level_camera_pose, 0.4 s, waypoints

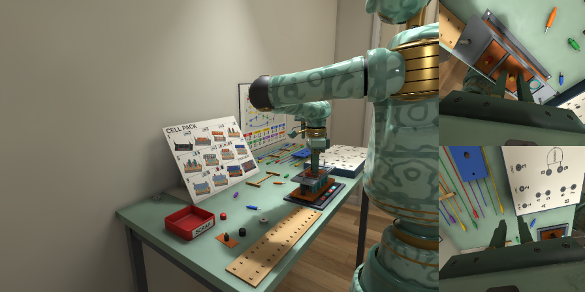R 408 232 1128, 0 100 1, 74 1 -67, 24. L 335 294 841, 0 100 0, 21 0 98, 22. Base. Camera 388, -1 22 97, 100 5 0
R602558532500600501574501433024 L584574460500600500521500598022 B500500500

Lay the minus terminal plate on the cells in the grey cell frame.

L582563459500600500525500597022
